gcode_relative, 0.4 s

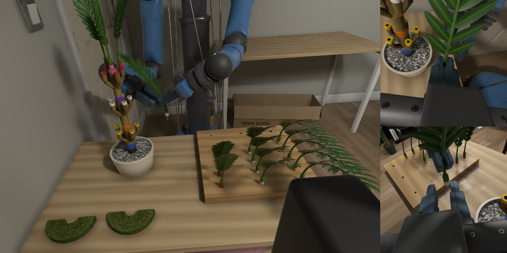R 534 -231 904, 59 73 -34, 78 -63 0, 22. L 568 -197 926, -34 -77 -55, -92 40 0, 4. Base. Camera 1266 -165 1264, -84 6 -55, 11 99 -6

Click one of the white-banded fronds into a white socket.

T1 G91 G1 X6.4 Y-1.3 Z-1.1 A0.0 B-0.2 C2.4 S22.5
T2 G91 G1 X-2.2 Y-6.0 Z2.5 A-0.2 B0.1 C-2.5 S0.3
